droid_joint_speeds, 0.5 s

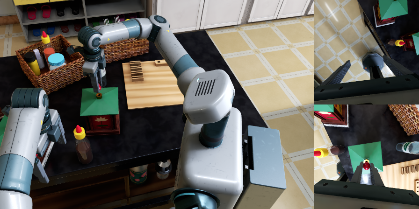R joints 97 60 -78 114 -79 105 57, 524 -350 252, 0 0 -100, -3 -100 0, 26. L joints 120 28 -90 104 -61 97 -102, 514 95 378, 0 0 -100, 0 -100 0, 128. Torso joints 778. Base. Camera 152 528 1188, 8 -66 -75, -99 -17 4

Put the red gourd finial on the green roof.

[-0.09, 0.02, -0.03, 0.05, -0.08, -0.08, 0.00, 0.87, 0.00, 0.00, 0.00, 0.00, 0.00, 0.00, 0.00, 0.00, 0.000, 0.000, 0.000, 0.000]
